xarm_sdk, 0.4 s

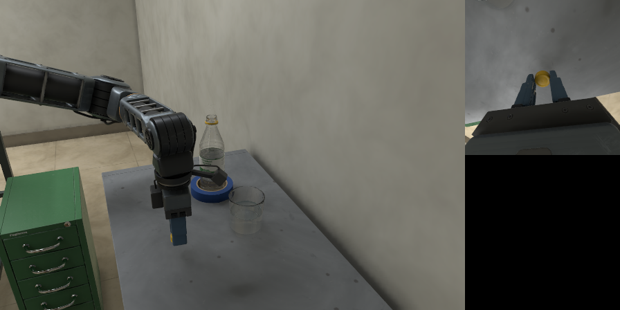R 448 -483 52, 1 -1 -100, -79 -62 0, 31. Camera -74 -826 560, 81 35 -47, 40 -92 1
arm.set_servo_cartesian([448.2, -483.1, 51.8, -179.8, -0.7, -51.8])
arm.set_gripper_position(276)

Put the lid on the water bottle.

arm.set_servo_cartesian([494.7, -474.8, 133.5, -180.2, -0.6, -27.2])
arm.set_gripper_position(0)
